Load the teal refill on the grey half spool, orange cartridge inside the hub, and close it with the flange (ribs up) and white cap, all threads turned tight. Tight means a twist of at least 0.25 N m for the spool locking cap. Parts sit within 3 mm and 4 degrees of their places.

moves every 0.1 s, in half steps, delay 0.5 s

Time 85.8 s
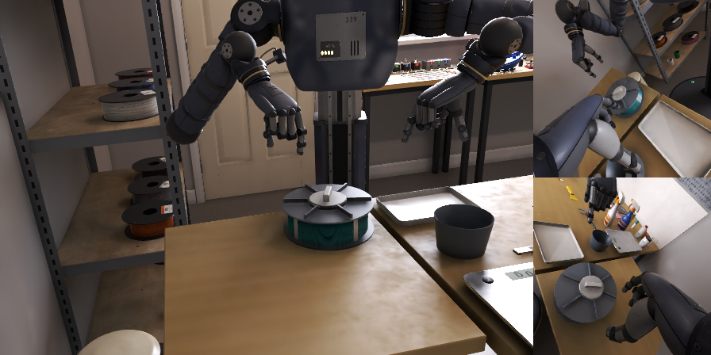C522 R504577487500600499569500428048t515504624i515589625m506543574r490540566l479539560e441579545 L582578486500600500599500489072t515512623i515394623m507457574r490460566l478461560e673531521

hold
hold
hold
hold
hold
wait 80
done
